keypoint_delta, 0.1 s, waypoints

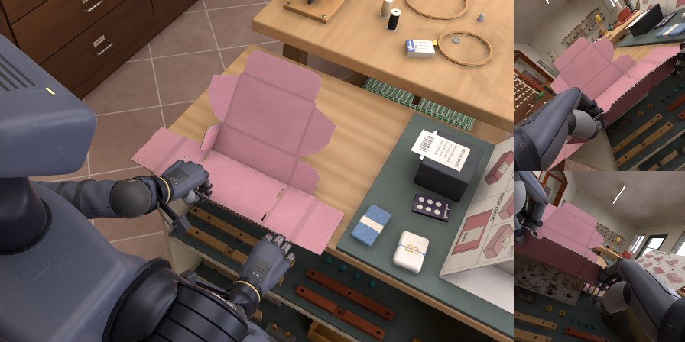R 48 984 564, 20 77 60, 49 -61 62, 14, tips 15 32 125, 21 61 125, 4 62 125, -13 63 122, -28 64 109. L -93 957 685, 21 94 25, -60 33 -73, 0, tips 16 -40 124, 21 -53 126, 2 -51 125, -13 -48 122, -28 -49 110. Base. Camera 1800, 2 78 62, 100 -3 0

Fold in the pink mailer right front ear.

R501500500497502497501497503t500500500i500500500m500500500l500500500 L499500501498502496503499503t503460476i498526487m502510495r502506497l500500500 B499500500
